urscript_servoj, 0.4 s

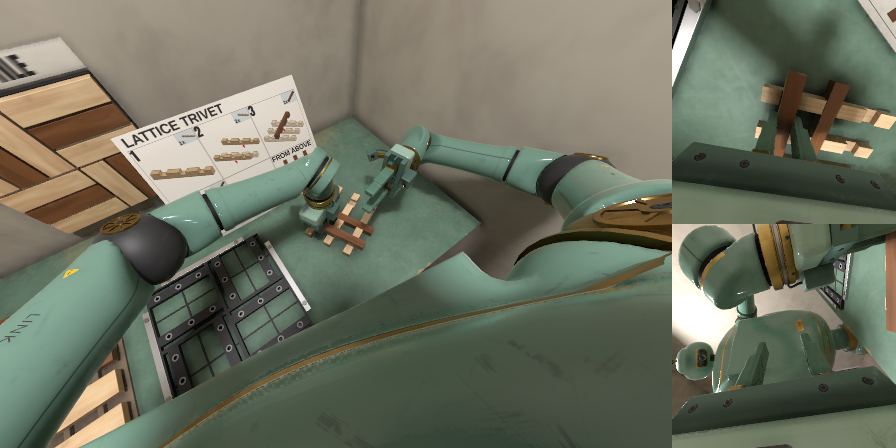R joints 38 58 -54 89 -63 111 -51, 338 -214 191, -44 90 0, -1 0 -100, 46. L joints 71 -13 -95 63 -141 96 85, 409 -128 37, 0 0 -100, 59 -81 0, 19. Torso joints 369. Base. Camera 116 -29 568, 45 -22 -86, -43 -90 0
servoj([0.6629, 1.0106, -0.9355, 1.5478, -1.1048, 1.9293, -0.8876]) # right
rq_move(148) # right
servoj([1.2426, -0.2244, -1.6501, 1.0966, -2.4642, 1.6805, 1.4901]) # left
rq_move(211) # left
set_torso([0.369])
set_base([0.000, 0.000, 0.0000])

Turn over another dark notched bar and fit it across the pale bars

servoj([1.2300, -0.2272, -1.6539, 1.0842, -2.4685, 1.6665, 1.4905]) # left
rq_move(255) # left
set_base([0.000, 0.000, 0.0001])
